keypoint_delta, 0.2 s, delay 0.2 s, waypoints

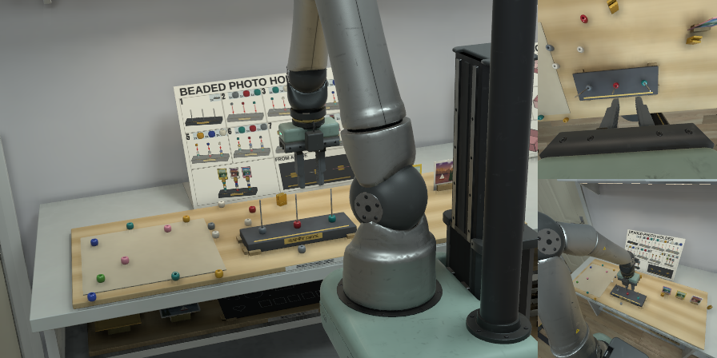R 49 543 1403, -1 100 3, 97 0 25, 28. Base. Camera 682, -2 36 93, 100 6 0

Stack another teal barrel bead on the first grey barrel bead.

R453504477503500492503500492 B499500500
